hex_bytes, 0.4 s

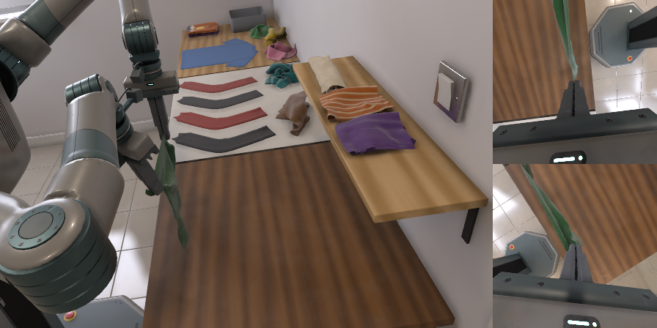R -259 518 700, 16 96 23, 82 0 -57, 2. L -280 518 935, 0 100 -5, -100 0 -9, 2. Base. Camera 1528, -6 56 82, 99 11 0

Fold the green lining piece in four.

8798B48B78037E47EBFFF7FC70B88C800800800FFF800800800
